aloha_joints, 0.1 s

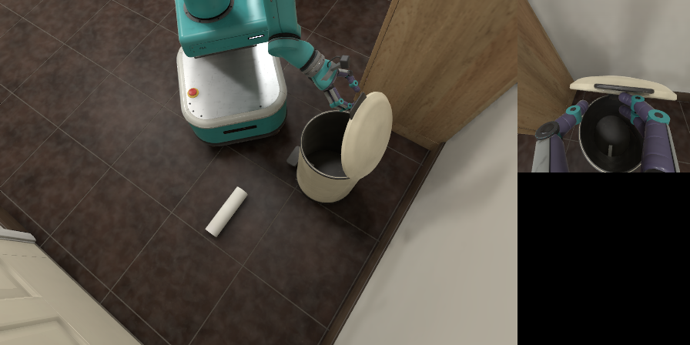R joints -32 47 124 138 56 -99, 428 324 568, 46 69 -56, 83 -56 -2, 39, tips 0 -27 122, 10 26 123, -10 27 123. Torso joints 259. Camera 825 66 1230, -34 -2 -94, 17 98 -8
[-0.566, 0.818, 2.168, 2.414, 0.972, -1.723, 0.37, 0.000, -0.027, 0.122, 0.010, 0.026, 0.123, -0.010, 0.027, 0.123, 0.259]

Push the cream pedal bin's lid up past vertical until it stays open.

[-0.600, 0.825, 2.013, 2.454, 0.850, -1.620, 0.38, 0.000, -0.028, 0.122, 0.010, 0.027, 0.124, -0.010, 0.027, 0.123, 0.259]
